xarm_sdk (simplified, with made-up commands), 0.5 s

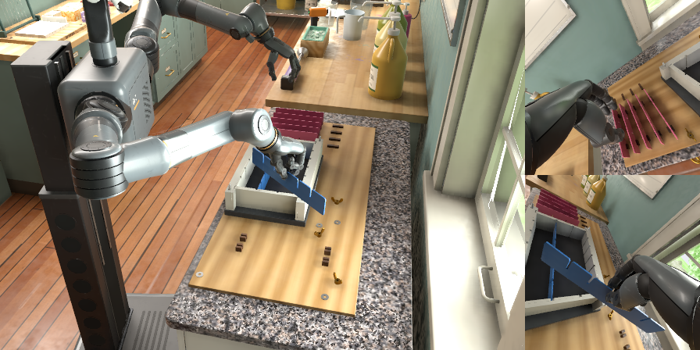R 520 -170 174, 7 6 -100, 78 62 9, 0, tips 16 41 123, 24 54 124, 6 54 124, -13 42 57. L 520 364 215, 0 0 -100, -100 10 0, 39, tips 17 -19 123, 26 -74 125, 6 -74 124, -15 -74 121. Base. Camera 474 -1245 874, -1 84 -55, 100 2 0
right.set_servo_cartesian([520.3, -169.5, 173.9, 174.9, -0.3, 128.6])
right.set_gripper_position(0)
right.move_thumb(16.2, 41.3, 123.0)
right.move_index(24.2, 54.4, 124.2)
right.move_middle(5.6, 54.0, 124.4)
right.move_ring(-13.5, 42.0, 56.8)
left.set_servo_cartesian([519.7, 363.9, 215.0, -179.7, -0.1, -95.6])
left.set_gripper_position(342)
left.move_thumb(16.7, -19.0, 123.4)
left.move_index(26.0, -74.1, 125.0)
left.move_middle(5.6, -74.3, 124.3)
left.move_ring(-15.0, -73.9, 121.0)
base.move(0.0, 0.0, 0.0)

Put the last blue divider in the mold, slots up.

right.set_servo_cartesian([528.9, -48.5, 173.4, 174.4, -0.3, 93.6])
right.move_thumb(22.0, 74.5, 105.1)
right.move_index(23.1, 38.2, 116.9)
right.move_middle(5.6, 36.3, 114.4)
right.move_ring(-13.3, 41.3, 57.5)
left.set_servo_cartesian([519.9, 364.2, 214.7, -179.7, -0.2, -95.6])
left.move_thumb(16.7, -19.1, 123.4)
left.move_index(26.2, -74.6, 125.0)
left.move_middle(5.6, -74.3, 124.2)
left.move_ring(-15.3, -74.7, 121.0)
